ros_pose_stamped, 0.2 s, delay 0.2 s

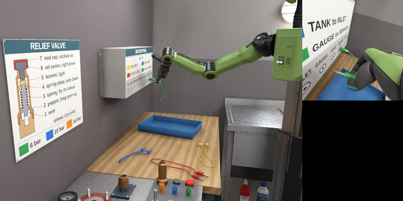R 450 -651 350, 23 -25 -94, -64 -77 5, 2, tips 16 36 124, 15 61 125, 6 45 62, -10 43 56. Base. Camera 1248 844 599, -44 -87 -22, -90 45 1
pose: {position: {x: 0.4500, y: -0.6509, z: 0.3503}, orientation: {x: 0.927, y: -0.332, z: 0.151, w: 0.083}}
gripper: {position: 0.0025}
thumb: {thumb_x: 0.0155, thumb_y: 0.0359, thumb_z: 0.1243}
index: {index_x: 0.0154, index_y: 0.0614, index_z: 0.1249}
middle: {middle_x: 0.0063, middle_y: 0.0453, middle_z: 0.0623}
ring: {ring_x: -0.0098, ring_y: 0.0427, ring_z: 0.0557}
base: {forward: 0.0000, left: 0.0000, turn_left: 0.000}

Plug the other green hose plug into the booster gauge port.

pose: {position: {x: 0.4662, y: -0.6617, z: 0.3489}, orientation: {x: 0.925, y: -0.338, z: 0.163, w: 0.057}}
gripper: {position: 0.0000}
thumb: {thumb_x: 0.0166, thumb_y: 0.0493, thumb_z: 0.1200}
index: {index_x: 0.0173, index_y: 0.0482, index_z: 0.1212}
ring: {ring_x: -0.0098, ring_y: 0.0423, ring_z: 0.0560}
base: {forward: 0.0001, left: 0.0000, turn_left: -0.001}
